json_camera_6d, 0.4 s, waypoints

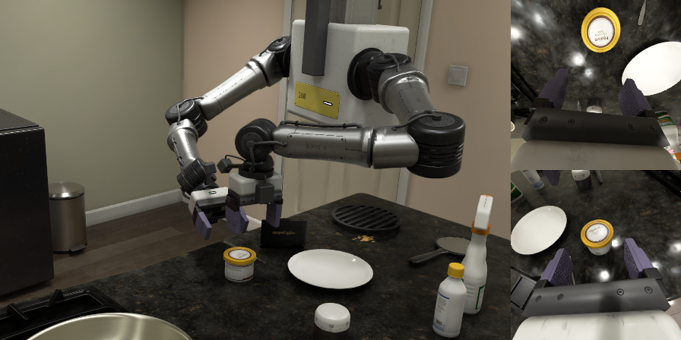R -67 128 1260, 44 63 -64, -87 11 -48, 81. L -4 106 1140, -5 95 30, 87 -11 48, 81. Base. Camera 585, 5 -95 -30
{"right": {"position": [-0.067, 0.128, 1.260], "rotation": [0.233, -0.771, -0.592, -0.869, 0.109, -0.483], "gripper": 0.081}, "left": {"position": [-0.004, 0.106, 1.140], "rotation": [-0.494, -0.286, 0.821, 0.868, -0.108, 0.485], "gripper": 0.081}, "base": [0.000, 0.000, 0.000]}

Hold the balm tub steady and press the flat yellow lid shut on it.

{"done": true}
